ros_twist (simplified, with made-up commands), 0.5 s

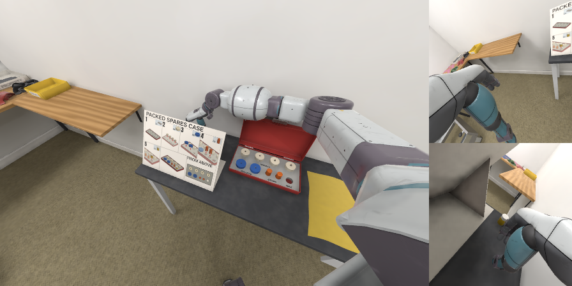R 800 -169 878, -3 1 -100, 62 79 -1, 40, tips 21 28 153, 30 88 155, 6 88 154. L 421 550 1114, 0 0 -100, -100 0 0, 119, tips 21 13 152, 30 -130 154, 6 -130 154. Base. Head -22 48. Camera 163 -30 1486, 62 -25 -74, -38 -93 0

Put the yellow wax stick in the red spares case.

right_twist: {linear: {x: 0.111, y: 0.158, z: -0.001}, angular: {x: 0.01, y: 0.01, z: 0.16}}
right_gripper: {position: 0.040}
right_thumb: {thumb_x: 0.000, thumb_y: 0.000, thumb_z: 0.000}
right_index: {index_x: 0.000, index_y: 0.000, index_z: 0.000}
right_middle: {middle_x: 0.000, middle_y: 0.000, middle_z: 0.000}
left_twist: {linear: {x: 0.000, y: 0.000, z: 0.000}, angular: {x: 0.00, y: 0.00, z: 0.00}}
left_gripper: {position: 0.119}
left_thumb: {thumb_x: 0.000, thumb_y: 0.000, thumb_z: 0.000}
left_index: {index_x: 0.000, index_y: 0.000, index_z: 0.000}
left_middle: {middle_x: 0.000, middle_y: 0.000, middle_z: 0.000}
cmd_vel: {linear: {x: 0.000, y: 0.000}, angular: {z: 0.000}}
head: {pan: 0.00, tilt: 0.00}
